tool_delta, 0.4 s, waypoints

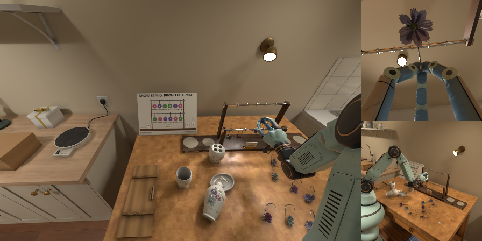R 417 415 532, -7 -11 99, -81 -58 -13, 0, tips 0 -7 147, 6 3 147, -8 5 147. Base. Camera 684, 0 61 79, 100 0 0

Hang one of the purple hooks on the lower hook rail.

R499499550490498506500t500503499i495497497m505497497 B500500500
